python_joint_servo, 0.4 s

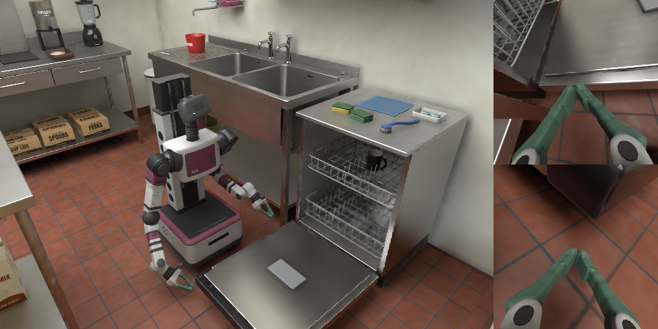R joints -5 18 51 102 -42 -113, 309 -262 56, 63 48 -61, 60 -80 -1, 0. L joints -35 -3 107 -6 -21 6, 292 329 211, 78 20 -60, 23 -97 -3, 0. Torso joints 238. Camera 1453 -784 1507, -67 54 -51, 64 77 -2
right.servo_j([-0.095, 0.321, 0.886, 1.783, -0.725, -1.976])
right.gripper.move(0.000)
left.servo_j([-0.613, -0.046, 1.865, -0.101, -0.358, 0.102])
left.gripper.move(0.000)
torso.move(0.238)

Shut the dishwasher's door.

right.servo_j([0.024, 0.235, 0.821, 1.671, -0.654, -1.917])
left.servo_j([-0.613, -0.045, 1.864, -0.102, -0.357, 0.103])
